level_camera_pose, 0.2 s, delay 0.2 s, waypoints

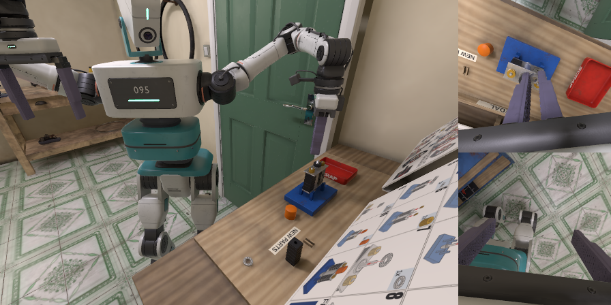R -446 151 504, 0 100 0, -100 0 6, 128. L 250 290 549, 0 100 -1, 32 1 95, 13. Camera 1309, -1 48 88, 100 2 0
R389538376500600500400500506128 L563572387500600499532501595013

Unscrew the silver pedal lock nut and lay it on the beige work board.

L562573396500600500567500574000
